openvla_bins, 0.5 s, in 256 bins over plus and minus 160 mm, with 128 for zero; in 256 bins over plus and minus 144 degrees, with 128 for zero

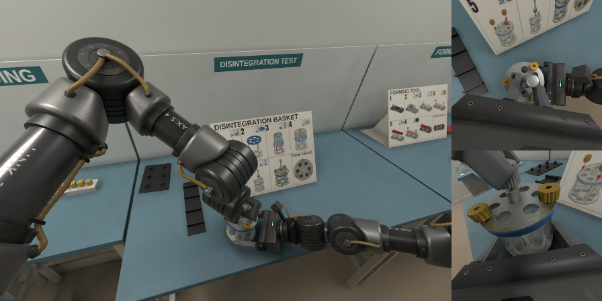R 53 255 609, -88 15 46, 31 -57 77, 95. L 49 171 546, 23 40 89, 90 25 -35, 24. Base. Camera 583, 0 -80 -59

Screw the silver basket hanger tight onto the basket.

128 128 128 128 128 128 198 128 129 129 125 127 129 84 128 128 128
